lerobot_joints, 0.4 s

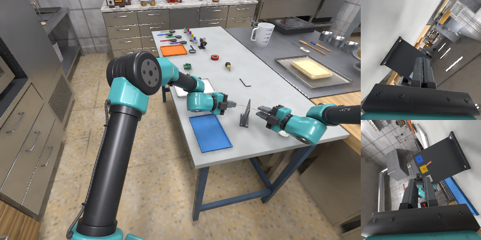R joints 8 41 93 93 49 -38, 708 -143 111, 58 79 -17, -28 1 -96, 16. L joints -6 52 82 94 39 -24, 755 -17 84, 52 -82 -24, 43 0 90, 0. Camera 48 24 625, 68 21 -70, 29 -96 0
{"right_j1.pos": 7.6, "right_j2.pos": 41.5, "right_j3.pos": 93.3, "right_j4.pos": 93.0, "right_j5.pos": 49.5, "right_j6.pos": -37.9, "right_grip.pos": 17, "left_j1.pos": -5.7, "left_j2.pos": 52.2, "left_j3.pos": 81.7, "left_j4.pos": 93.7, "left_j5.pos": 39.2, "left_j6.pos": -24.5, "left_grip.pos": 0}

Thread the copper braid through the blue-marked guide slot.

{"right_j1.pos": 6.7, "right_j2.pos": 42.6, "right_j3.pos": 91.9, "right_j4.pos": 93.4, "right_j5.pos": 48.8, "right_j6.pos": -37.6, "right_grip.pos": 17, "left_j1.pos": -1.8, "left_j2.pos": 53.2, "left_j3.pos": 84.0, "left_j4.pos": 105.1, "left_j5.pos": 48.6, "left_j6.pos": -50.6, "left_grip.pos": 0}
